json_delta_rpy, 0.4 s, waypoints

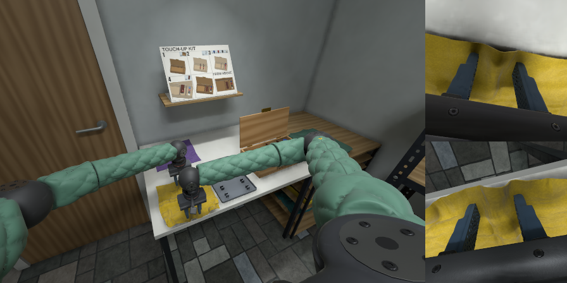R 564 -255 13, 0 0 -100, 20 98 0, 44. L 761 -297 13, 0 0 -100, -20 -98 0, 43. Base. Head -35 32. Camera 136 -57 683, 69 -48 -54, -57 -82 0

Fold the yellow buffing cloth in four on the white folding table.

{"right": {"position": {"x": 0.2, "y": -0.4, "z": -2.5}, "rotation": {"roll": 0.1, "pitch": 0.0, "yaw": 0.0}, "grip": 0.35}, "left": {"position": {"x": 0.9, "y": 0.4, "z": -2.8}, "rotation": {"roll": 0.0, "pitch": 0.1, "yaw": 0.0}, "grip": 0.35}, "head": {"pan": 0.1, "tilt": 0.0}}
